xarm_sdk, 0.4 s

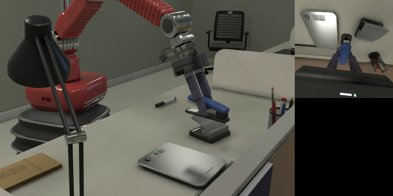R 782 -328 153, 43 -15 -89, 34 94 1, 35. Camera 977 -1303 502, -35 88 -31, 93 37 -1
arm.set_servo_cartesian([782.2, -328.4, 152.6, 179.6, 26.9, 159.8])
arm.set_gripper_position(236)

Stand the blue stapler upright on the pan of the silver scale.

arm.set_servo_cartesian([768.2, -428.7, 132.9, 180.2, 27.4, 165.3])
arm.set_gripper_position(0)
